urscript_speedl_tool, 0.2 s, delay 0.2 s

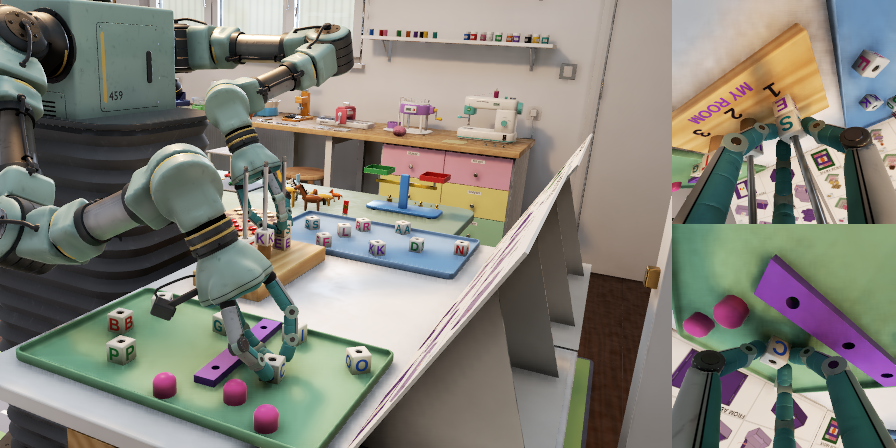R -57 367 671, 48 87 -12, 25 0 97, 23, tips 0 -32 147, 11 7 147, -11 7 147. L -89 313 1068, 44 86 -25, 45 3 89, 22, tips 0 30 148, 11 -7 148, -11 -7 148. Base. Camera 395, 2 28 96, 100 -5 0

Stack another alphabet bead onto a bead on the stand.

speedl(in_tool([0.000, 0.000, 0.000, 0.00, 0.00, 0.00]), a=5) # right
rq_move(245) # right
set_thumb([0.000, 0.000, 0.000]) # right
set_index([0.000, 0.000, 0.000]) # right
set_middle([0.000, 0.000, 0.000]) # right
speedl(in_tool([0.000, 0.000, 0.000, 0.00, 0.00, 0.00]), a=5) # left
rq_move(216) # left
set_thumb([0.000, 0.073, 0.010]) # left
set_index([0.025, -0.041, 0.010]) # left
set_middle([-0.022, -0.039, 0.008]) # left
set_base([0.000, 0.000, 0.00])
